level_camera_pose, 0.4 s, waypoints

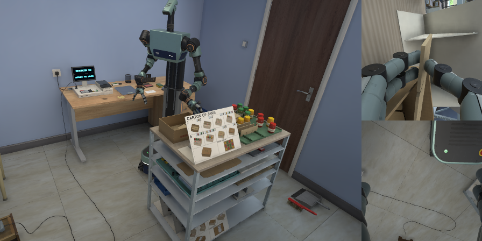R -342 949 2275, 1 100 -1, 93 -1 -38, 126, tips 0 -75 146, 12 74 147, -12 74 147. L 233 763 1655, 64 37 -68, 8 -91 -41, 2, tips 0 11 145, 12 -6 147, -12 -9 146. Base. Camera 1751, 4 45 89, 100 -9 0
R415737819501600499593499462126t500500500i500500500m500500500 L558691664564537432508409459002t500500500i500500500m500500500 B500500500

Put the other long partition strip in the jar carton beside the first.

R414737819 L558689664564537432508409459000t500475485i500521488m500518491
